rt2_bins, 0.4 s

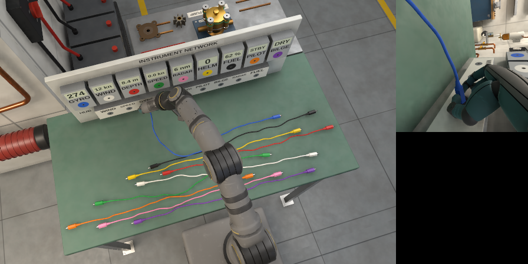R 648 179 71, 56 3 -83, -5 100 0, 3, tips 20 28 90, 15 51 93, 5 38 53. Base. Camera 70 149 1181, 35 -10 -93, -29 -96 -1

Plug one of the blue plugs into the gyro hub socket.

0 126 128 135 128 128 128 212 126 123 129 127 136 128 128 127 132 128 128 128
